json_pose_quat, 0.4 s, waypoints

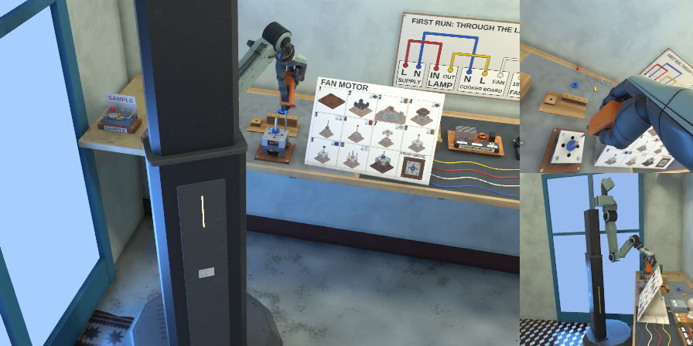R 271 -387 247, 4 3 -100, 64 -77 0, 35, tips 9 26 148, 31 77 149, 10 83 149, -14 52 67. Base. Camera -1432 219 1183, 78 -24 -58, -28 -96 1
{"arm": {"position": [0.271, -0.387, 0.247], "rotation": [0.010, -0.940, -0.341, -0.022], "gripper": 0.035, "thumb": [0.009, 0.026, 0.148], "index": [0.031, 0.077, 0.149], "middle": [0.010, 0.083, 0.149], "ring": [-0.014, 0.052, 0.067]}, "base": [0.000, 0.000, 0.000]}

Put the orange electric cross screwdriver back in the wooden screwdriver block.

{"arm": {"position": [0.271, -0.388, 0.248], "rotation": [0.007, -0.927, -0.374, -0.019], "gripper": 0.020, "thumb": [0.021, 0.059, 0.140], "index": [0.029, 0.066, 0.146], "middle": [0.007, 0.068, 0.144]}, "base": [0.000, 0.000, 0.001]}
